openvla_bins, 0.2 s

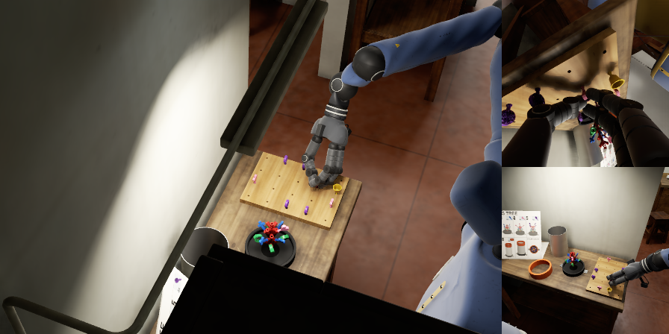R 177 35 2066, -26 95 18, 65 31 -69, 0, tips 0 -9 176, 15 10 178, -15 6 177. Camera 1655, 2 -63 -78

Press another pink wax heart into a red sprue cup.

128 126 126 128 128 128 0 128 138 121 128 120 123 128 121 124
